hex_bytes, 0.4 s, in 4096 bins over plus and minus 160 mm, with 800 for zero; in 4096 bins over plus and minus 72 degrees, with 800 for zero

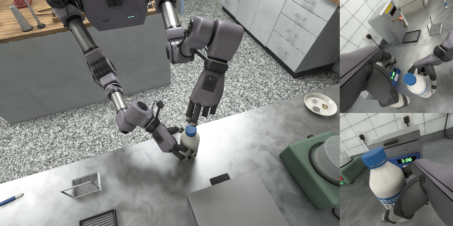R 46 645 330, 79 59 15, 19 0 -98, 89, tips 15 -2 124, 25 101 126, 5 102 125, -11 40 61, -27 38 56. L 71 470 348, 0 100 0, 45 0 89, 71, tips 15 -4 124, 24 -89 125, 5 -90 125, -11 -40 66, -27 -38 60. Base. Camera 1634, -3 81 59, 100 3 0

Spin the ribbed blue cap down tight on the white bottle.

7148025D98008008000008037DE7F38008008008008008008048078187F680180D78F91D75D80080080043C800800800800800800800800800800800800800800800800800800
